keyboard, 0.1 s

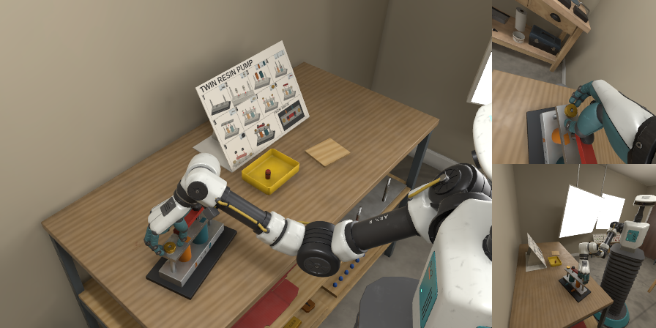R -188 922 738, 0 100 0, -92 0 -39, 34, tips 14 22 124, 24 71 126, 6 71 126, -10 40 66, -21 39 59. Base. Camera 1061, 0 66 75, 100 0 0

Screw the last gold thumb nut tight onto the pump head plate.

> s1
